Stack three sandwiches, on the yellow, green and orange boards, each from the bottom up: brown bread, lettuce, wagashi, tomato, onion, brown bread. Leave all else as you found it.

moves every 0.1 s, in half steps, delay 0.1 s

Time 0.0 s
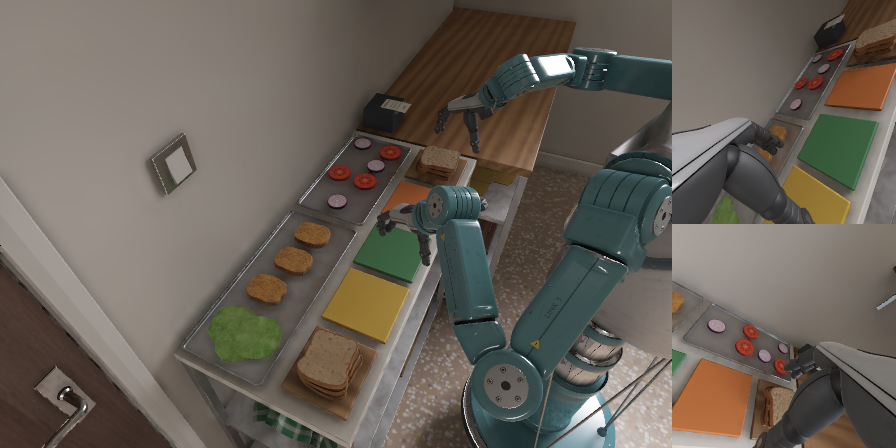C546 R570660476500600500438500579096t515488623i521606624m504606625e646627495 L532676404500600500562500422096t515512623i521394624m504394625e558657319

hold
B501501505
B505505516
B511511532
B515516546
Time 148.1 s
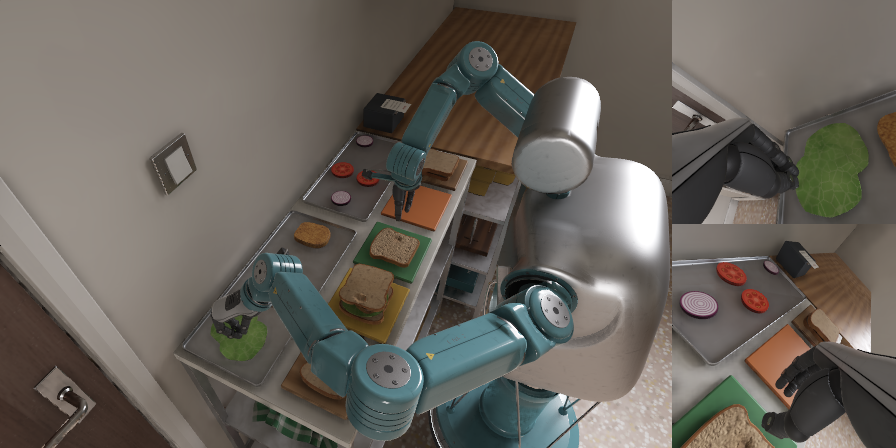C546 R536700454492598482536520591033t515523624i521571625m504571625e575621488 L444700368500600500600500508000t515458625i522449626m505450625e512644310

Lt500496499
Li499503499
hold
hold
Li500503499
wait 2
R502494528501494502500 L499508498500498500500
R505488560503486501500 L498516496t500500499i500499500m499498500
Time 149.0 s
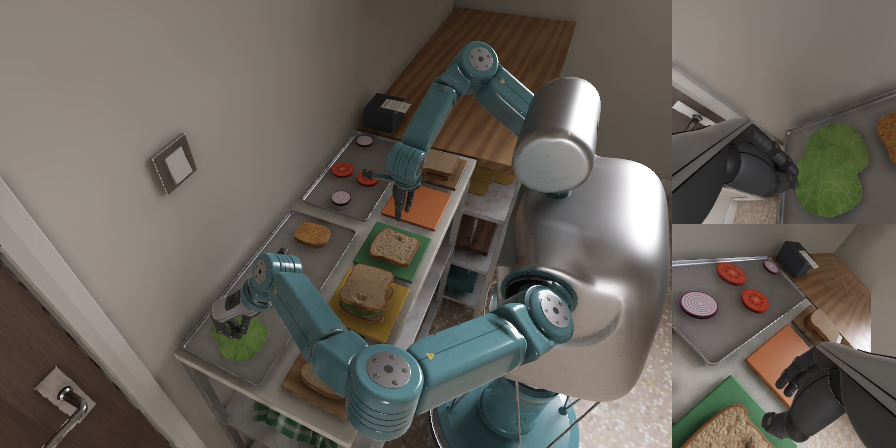C546 R536700456492598482535519592033t515523624i521571625m504571625e576621490 L444700368500600500600500508000t515458625i522448626m505450625e512644310

R508482590503478501500 L498524496499496503500t500509500i500491501m499489501
R508480603504472500500e564490562 L497528495500494504500t500518500i501483501m500485501
R509478609507466501500 L496532493500492504500t500518500i500483500m500483500
R510476607508462503500 L498534492499492503500i499489499
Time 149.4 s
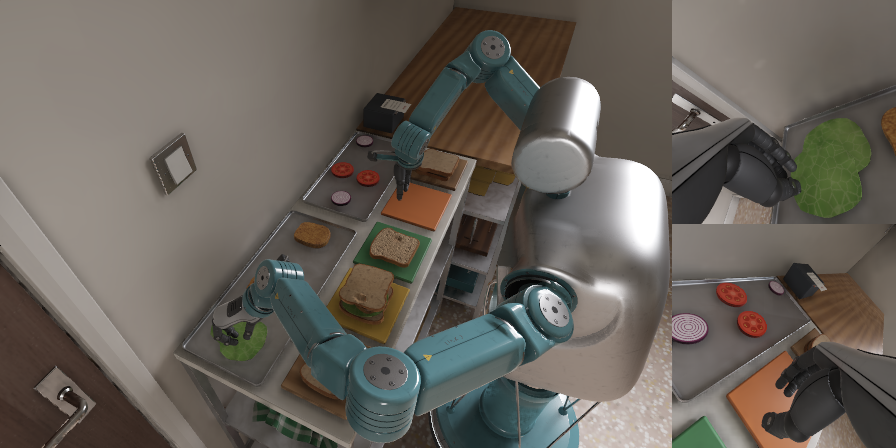C546 R538696476495599484517517597033t515523624i521571625m504571625e588620503 L443706367498600500599502512022t515472625i522434627m504436626e511646310

R511478604508460503500 L497532495499492503500
R509480600507460501500 L498528496499494503500
R507480597507460501500 L498524496
R508480594509462500500e576536552 L499522498
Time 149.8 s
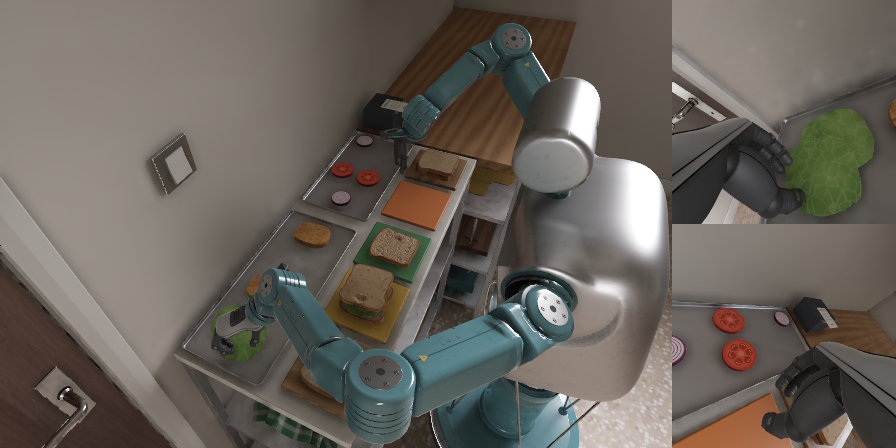C546 R540691498498599487488512599033t515523624i521571625m504571625e605623515 L443712366496600499599504516032t515477624i521430626m504430626e511648311

R507482583508468503500 L499516498
R505488564505476502500 L500512500
R503492534504486500500
R501498511 Lt501499500
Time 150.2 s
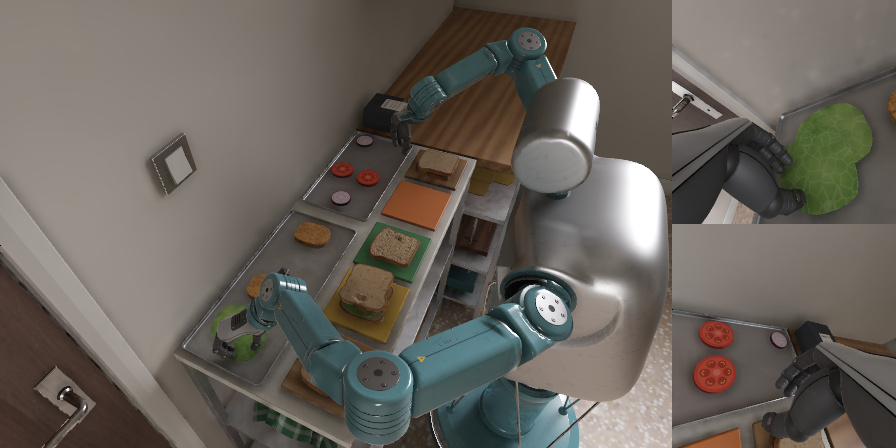C546 R541689511499600491471508595033t515523624i521571625m504571625e615628521 L443714366496600499599504516032t514477624i521430626m504430626e510650311

R498500501
hold
hold
R502494523501490502500e520522515 L499504498501500497500t501495500i500506500m500506500
R503490547503478501500e540534523 L497504499502500495500
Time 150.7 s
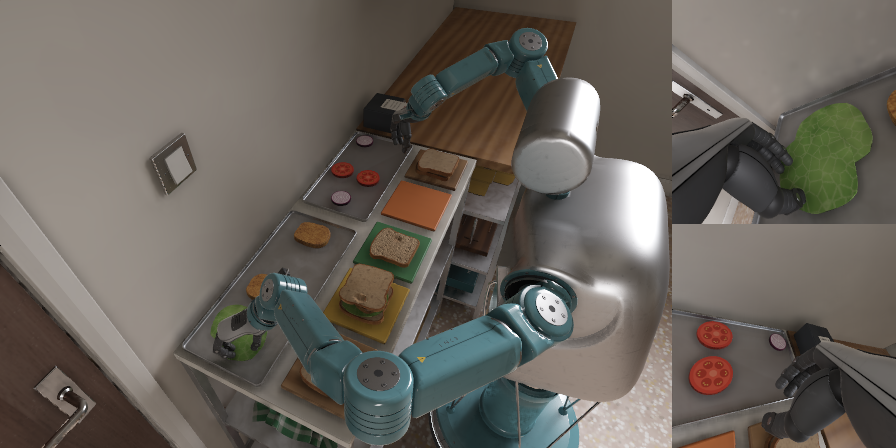C546 R541688512500600492469507595033t515523624i521571625m504571625e617630522 L443714366497600499599503516032t515477624i521430626m504430626e510649311

R506490562505470502500 L498502501500500496500i500506500m500506500
R505488560507466501500 Lt500496500i500506500m500506500
R506486557507464501500 Lt500496500i500506500m500506500
R506488557507464501500 Li500507499m500506499
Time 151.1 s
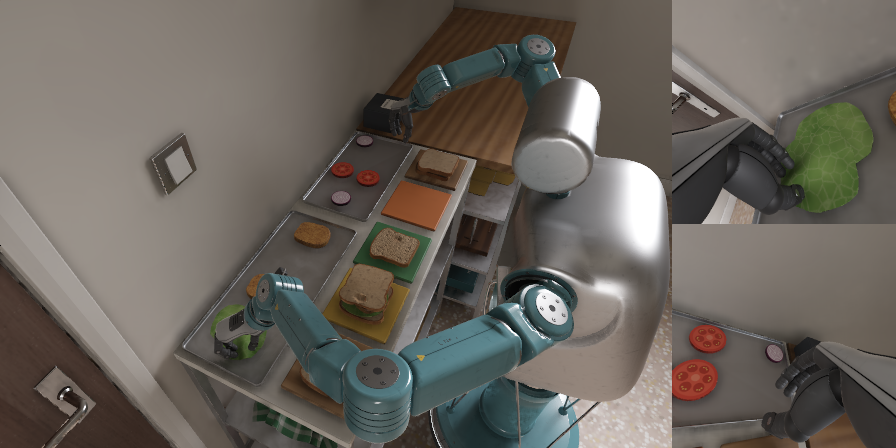C546 R542686524500600496449504586033t515523624i521571625m504571625e627637526 L443714366499600500599501516019t515471624i521437626m504438626e510649312

R505488560505466502500 Lt500496500i500507499m500506499
R505486560505470502500 Lt500496500i500506500m500505500
R504490540505480502500 Lt500496500i500505500m500504500
R501498515503492501500 Lt500495500i500505500m500505500
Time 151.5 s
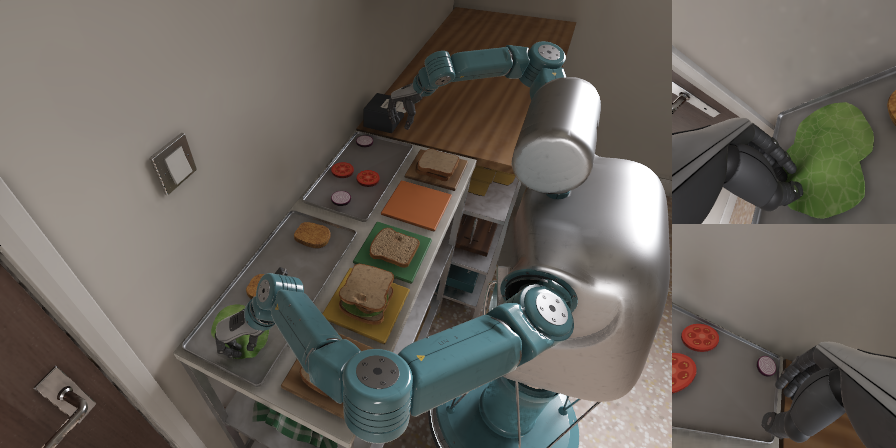C546 R543683537500600499431500573033t515523624i521571625m504571625e634641527 L443714366499600500599501516008t515467624i521444626m504445625e510649312

Lt500495500i500506499m500505500
R499500498 Lt500495500i500506499m500505500
Lt500494500i500506499m500505500
L500504500t500493500
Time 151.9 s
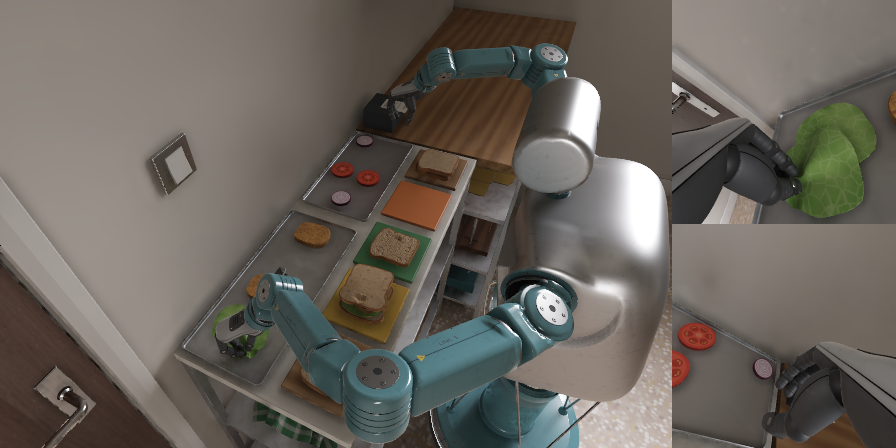C546 R543683537500600500430500571033t515523624i521571625m504571625e634641527 L443714366499600500599501516000t515464625i521449626m504450626e510649312

Lt500495499i500503499m500502499
Lt500490497i499506498m500503499
Lt501486495i499509497m501505498
Lt501484495i499510496
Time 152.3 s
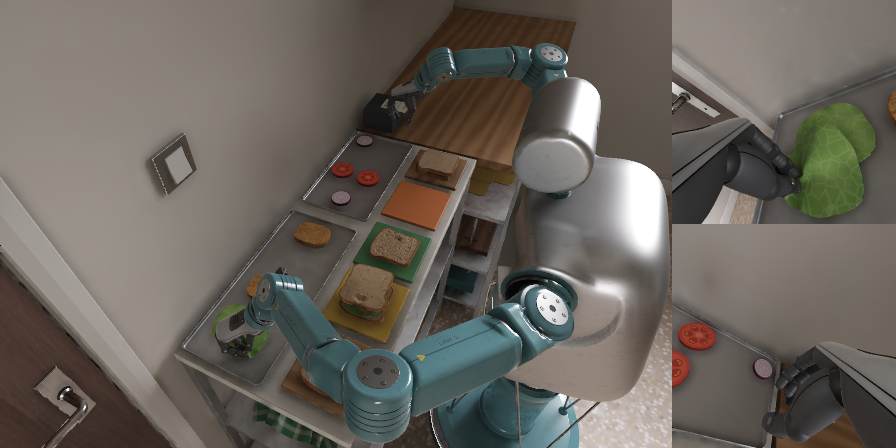C546 R543683537500600500430500571033t515523624i521571625m504571625e634641527 L443714366499600500599501516000t515464626i521450626m504453625e510649312

hold
hold
hold
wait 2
L499492498
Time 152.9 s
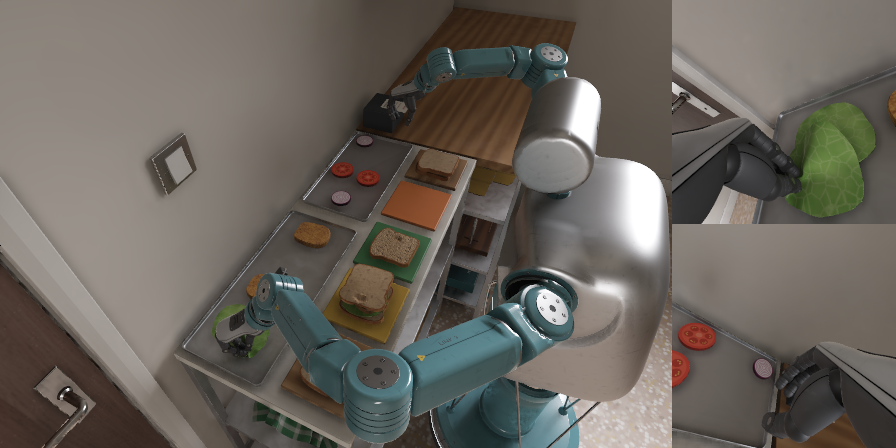C546 R543683537500600500430500572033t515523624i521571625m504571625e634641527 L443714366499600500599501516000t516463626i523450626m505454625e510649312

L500476500
L501454502e505478497
L505440506
L518442514
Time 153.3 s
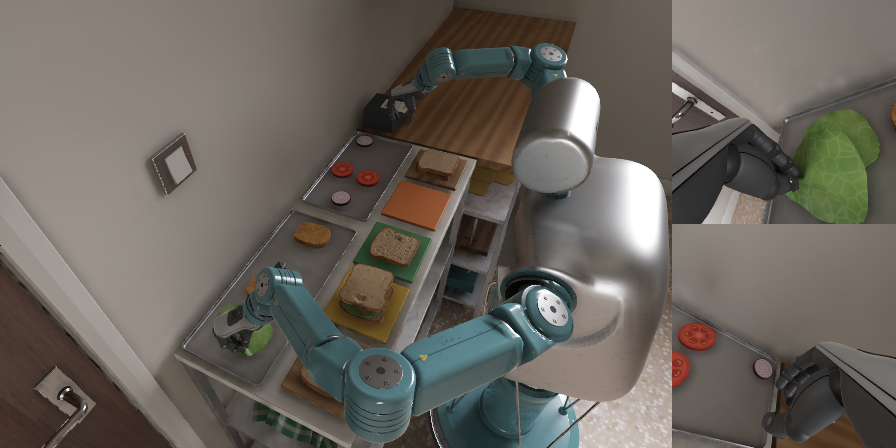C546 R543683537500600500430500572033t515523624i521571625m504571625e634641527 L443706366499600500599501516000t514460625i523450626m505455625e511646311

L527454523
L521474516
hold
L500500500
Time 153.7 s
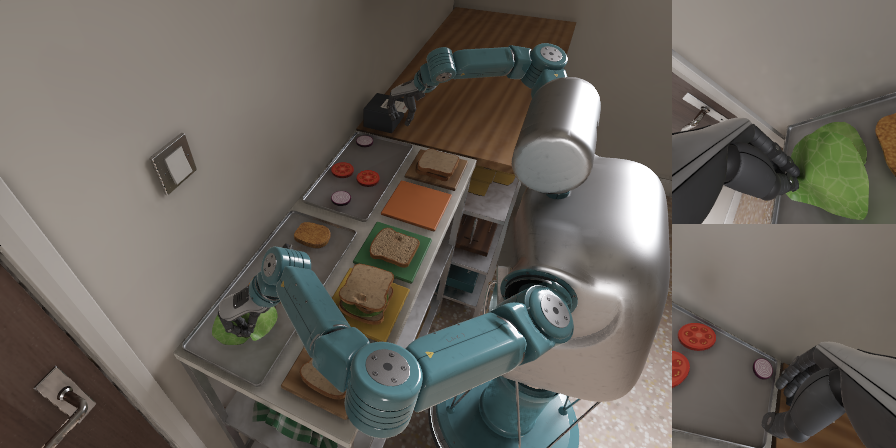C546 R543683537500600500430500572033t515523624i521571625m504571625e634641527 L447700369499600500599501516000t514460625i523450626m505455625e512644311

hold
hold
hold
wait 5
L521492516500502500500
